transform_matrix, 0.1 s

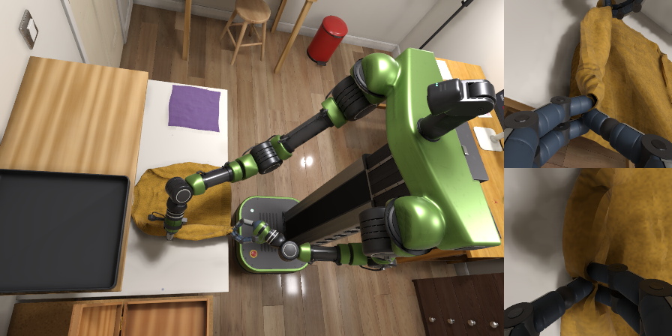R 647 122 862, 12 6 -99, 1 -100 -6, 0, tips 0 -5 141, 12 7 145, -12 9 145. L 390 120 852, 84 -13 -52, 11 -90 41, 0, tips 0 4 141, 12 -5 144, -12 -4 144. Base. Camera 629 365 2041, -24 -40 -89, -97 3 25
right matrix: 0.993 0.010 0.119 0.647 0.003 -0.998 0.063 0.122 0.120 -0.062 -0.991 0.862; gripper: 0.000; thumb: 0.000 -0.005 0.141; index: 0.012 0.007 0.145; middle: -0.012 0.009 0.145
left matrix: 0.528 0.113 0.842 0.390 0.406 -0.904 -0.134 0.120 0.746 0.412 -0.523 0.852; gripper: 0.000; thumb: 0.000 0.004 0.141; index: 0.012 -0.005 0.144; middle: -0.012 -0.004 0.144
base: 0.000 0.000 0.000

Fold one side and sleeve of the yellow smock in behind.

right matrix: 0.992 0.011 0.128 0.648 -0.001 -0.995 0.096 0.115 0.129 -0.095 -0.987 0.869; thumb: 0.000 0.013 0.130; index: 0.012 -0.011 0.136; middle: -0.012 -0.009 0.136
left matrix: 0.534 0.030 0.845 0.390 0.272 -0.952 -0.138 0.111 0.800 0.304 -0.517 0.856; thumb: 0.000 -0.015 0.130; index: 0.012 0.012 0.135; middle: -0.012 0.012 0.135
